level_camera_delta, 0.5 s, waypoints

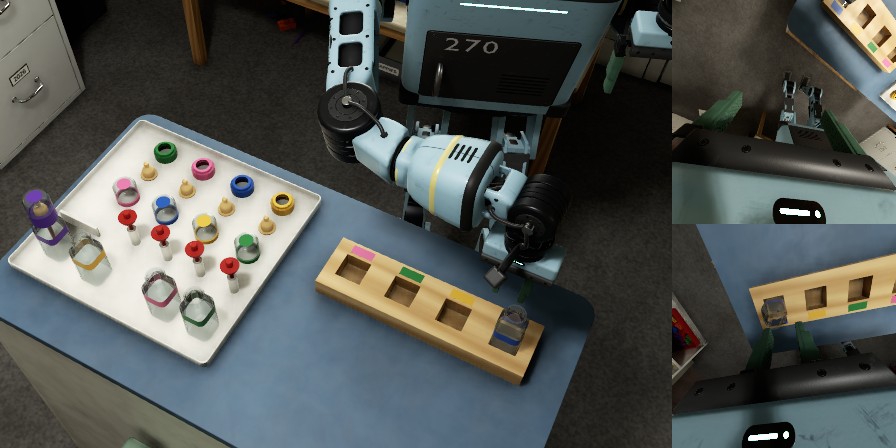R 279 1045 640, -1 100 -1, -89 0 46, 32. L 479 822 862, 0 100 0, -99 0 12, 110. Base. Camera 2019, 0 81 59, 100 0 0

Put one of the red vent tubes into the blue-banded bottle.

R383483528502503499500 L499500500500500500500 B500500500
